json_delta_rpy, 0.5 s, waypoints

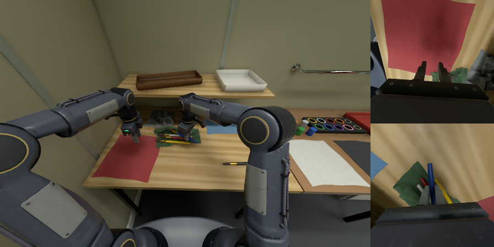R 506 -14 41, 0 0 -100, -83 55 0, 14. L 459 234 91, 0 0 -100, 100 0 0, 30. Base. Head 0 42. Camera 56 1 550, 74 0 -67, 0 -100 0

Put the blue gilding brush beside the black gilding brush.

{"right": {"position": {"x": -72.6, "y": -178.3, "z": 18.1}, "rotation": {"roll": 0.2, "pitch": 0.1, "yaw": 22.3}, "grip": 0.09}, "left": {"position": {"x": -0.1, "y": -0.4, "z": 0.2}, "rotation": {"roll": 0.0, "pitch": 0.1, "yaw": 0.0}}, "base": {"forward": 0.2, "left": 0.2, "turn_left": 0.0}, "head": {"pan": 0.0, "tilt": 0.1}}
